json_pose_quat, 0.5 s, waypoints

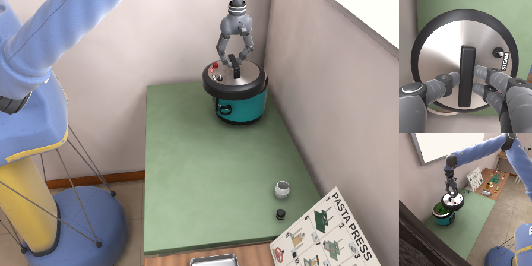R 832 -181 335, 0 0 -100, -99 15 0, 17, tips 0 -19 176, 15 21 178, -15 20 178. Base. Camera 393 -1173 916, 21 72 -66, 95 -31 -3
{"arm": {"position": [0.832, -0.181, 0.335], "rotation": [0.000, 0.653, -0.757, -0.002], "gripper": 0.017, "thumb": [0.000, -0.019, 0.176], "index": [0.015, 0.021, 0.178], "middle": [-0.015, 0.020, 0.178]}, "base": [0.000, 0.000, 0.000]}

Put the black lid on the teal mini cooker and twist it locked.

{"arm": {"position": [0.884, -0.116, 0.333], "rotation": [0.001, 0.847, -0.532, 0.000], "gripper": 0.003, "thumb": [0.000, 0.013, 0.159], "index": [0.015, -0.005, 0.167], "middle": [-0.015, -0.007, 0.166]}}
